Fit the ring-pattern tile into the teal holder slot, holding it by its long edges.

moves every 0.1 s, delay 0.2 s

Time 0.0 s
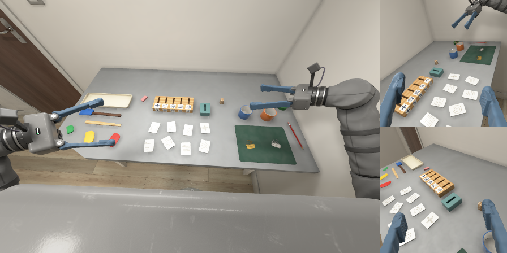C558 R565604351425547547556507582124e628612248 L433591309582530548537536414124e390629219

hold
L502501502499500500500
L504502506497500501500
L510506514494499503500
L516510522490499504500
L522514529486497505500
L526518534482494506500
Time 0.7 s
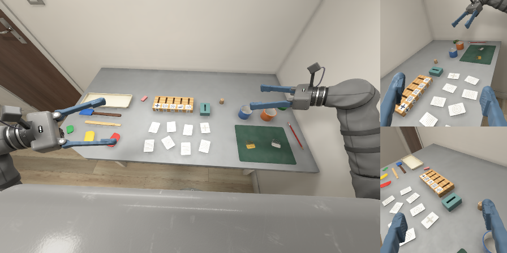C558 R565604351425547547556507582124e628612248 L435592312582534547536533413124e386628223

L528521534480492507500e477487549
L528523532479489508500e480486551
L526524529479488508500
L524525525479486508460
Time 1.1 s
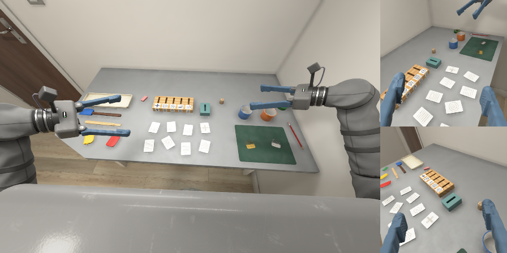C558 R565604351425547547556507582124e628612248 L443597322577547543540518410124e379624238

L522525521480485507460
L521525518481484507460
L519525515482483507500
L518526512483482508500e503491542
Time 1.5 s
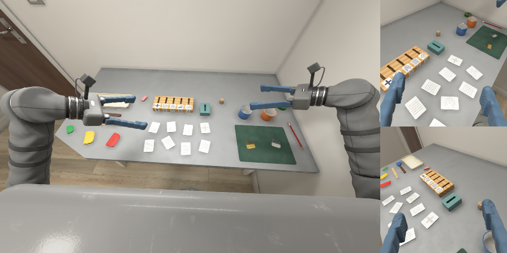C558 R565604351425547547556507582124e628612248 L451606330566563540552500414124e375620253

L517526510484482508460e502488541
L517526508484482508483e498482541
L515526506485481508500e495475541
L513526504486480508500e496473540
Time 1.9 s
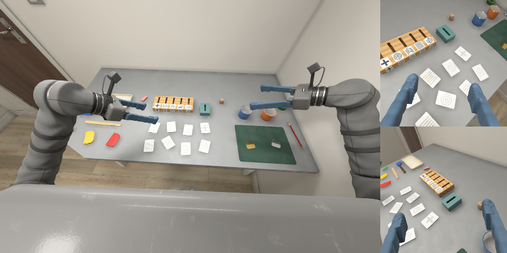C558 R565604351425547547556507582124e628612248 L457614334553576538568490427084e375616266

L512526502487479508500e499474540
L512527500487479508500e504477539
L512527499488479508500e504473541
L511528497489479508500e503464543
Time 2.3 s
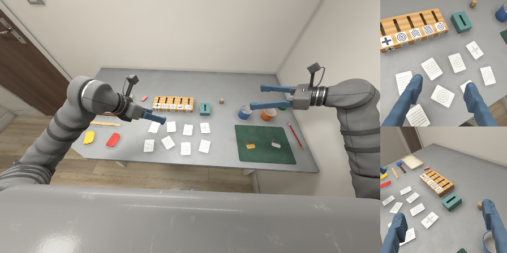C558 R565604351425547547556507582124e628612248 L462622336537586535583486446070e375607279

L510528496491478508500e502455545
L508528494492477508500e506450546
L507528493494476508500e511450546
L506528492495476507500e518451546
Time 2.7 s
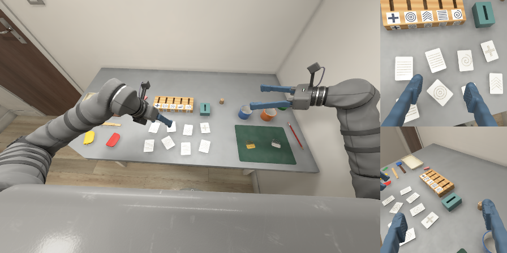C558 R565604351425547547556507582124e628612248 L466631335521592532594489469070e376595294

L505528491497476507500e524453544
L504527490498475507500e531456543
L503526489500475507500e537458541
L502526489502475507500e543461539
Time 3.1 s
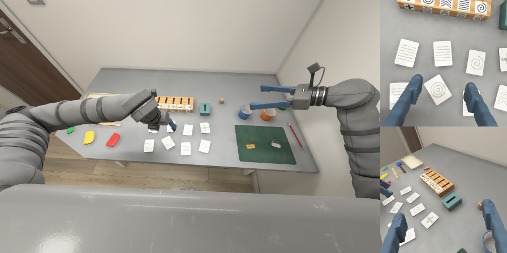C558 R565604351425547547556507582124e628612248 L468640333505595531600496495070e383580309

L501525489505476506500e549463537
L501524489507476505500e554466534
L500522489509477505500e559469531
L500520489510477504500e563473527
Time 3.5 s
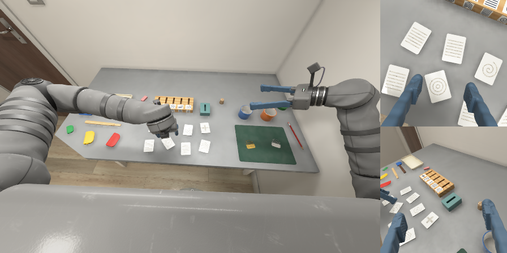C558 R565604351425547547556507582124e628612248 L469649329490594533597503523070e398568321

L499518490511479503500e563478521
L499515491511482503500e559484516
L499512493510486502500e548489511
L499508495507491501500e535494506
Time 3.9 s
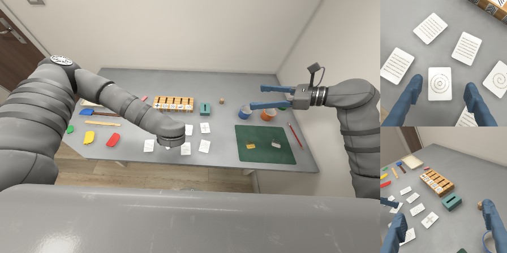C558 R565604351425547547556507582124e628612248 L469655325477589540589503546070e417560329

L500505497505494501500e521496503
L500502499e511498501
hold
L500500500500500500500
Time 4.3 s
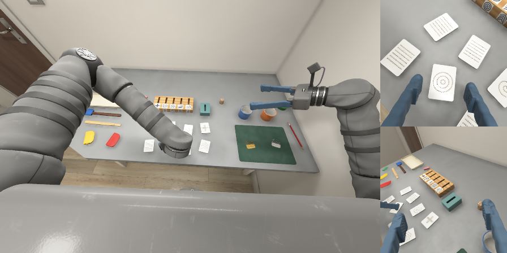C558 R565604351425547547556507582124e628612248 L469658324471585544583500555070e427559330

hold
hold
L500504500
L500509500499500500500e503504500
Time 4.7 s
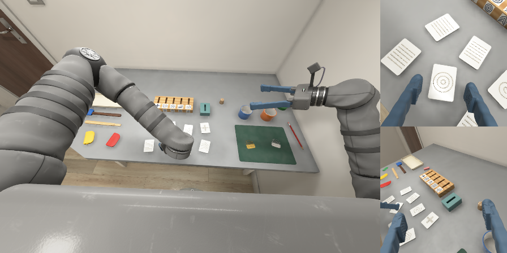C558 R565604351425547547556507582124e628612248 L469658324470585544583500556070e427559331

L500515499e506506500
L501519499e508507500
L500517499e507507500
L500513500e505505500
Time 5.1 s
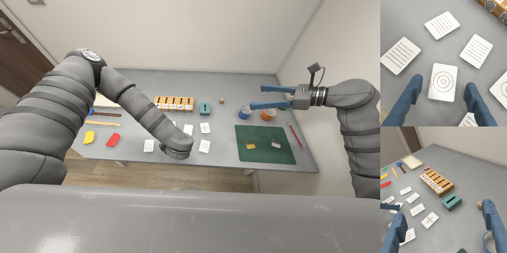C558 R565604351425547547556507582124e628612248 L469661324470585544583500556070e428560331

L500507500
hold
hold
hold
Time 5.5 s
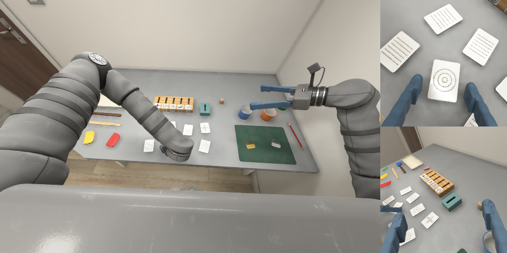C558 R565604351425547547556507582124e628612248 L469665324470585544583500556070e430562331

L500500500500500500460
L500500500500500500460
L500500500500500500460
hold
L500500500500500500460
L500500500500500500460
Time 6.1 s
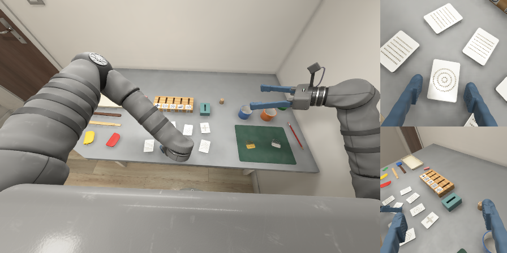C558 R565604351425547547556507582124e628612248 L469665324470585544583500556055e430562331

L500499500500500500490
L500497500500500500490
L500494501500500500490
L501489502
L501484502
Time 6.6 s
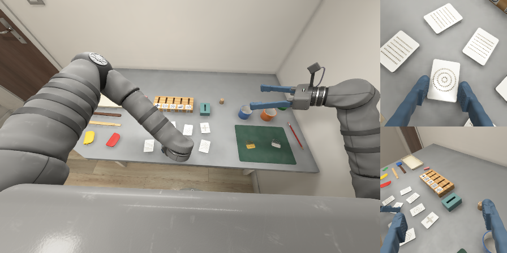C558 R565604351425547547556507582124e628612248 L469665324471585544583500556048e430561331

L501484502
L501487502
hold
L500496500
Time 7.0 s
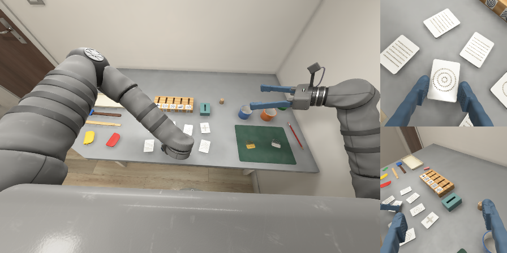C558 R565604351425547547556507582124e628612248 L470660324471585544583500556048e429558331

L500498500
hold
hold
hold
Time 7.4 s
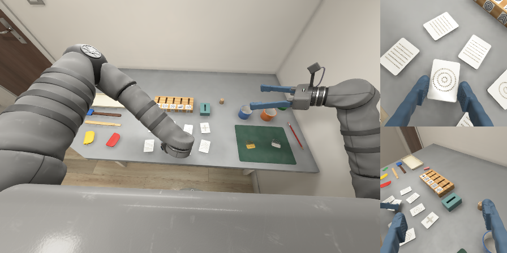C558 R565604351425547547556507582124e628612248 L470659325471585544583500556048e429557331

L501498501499499499500
L503496503498498497500
L506492507496497493500
L509489511495495490500
L514484516493493486500
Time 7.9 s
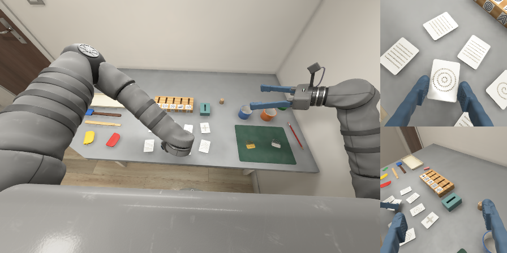C558 R565604351425547547556507582124e628612248 L471658325472587541582499557048e426556330

L518482521491492483500
L522480525490491481500
L524480529489491480500
L526481532489490480500
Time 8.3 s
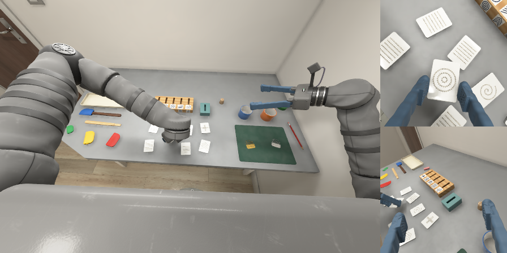C558 R565604351425547547556507582124e628612247 L476653331484594531576492564048e412556328

L527483533489490480500
L528484535489490480500
L529486535489490479500
L530487537489490479500
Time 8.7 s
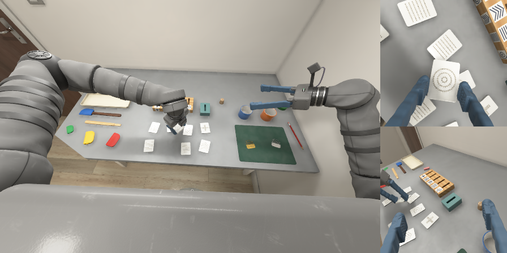C558 R565604351425547547556507582124e628612248 L484647341502598518566485574048e403560324

L530489537489490479500e495519496
L530491537489490479500
L530492537490490480500
L530494537490489480500
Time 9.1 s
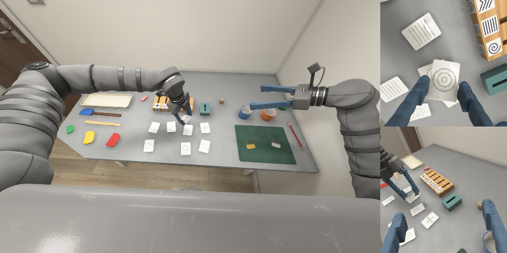C558 R565604351425547547556507582124e628612248 L494643353523597507553482583048e401566323

L530496536489489480500
L529497535489489479500
L528499533489490479500
L527500532490490480500
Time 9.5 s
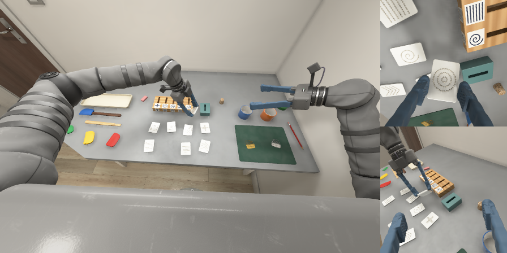C558 R565604351425547547556507582124e628612248 L503641365543590499539483590048e404574323

L525502530490490480500
L523503527489489480500
L521504524489489480500
L518506521489489480500
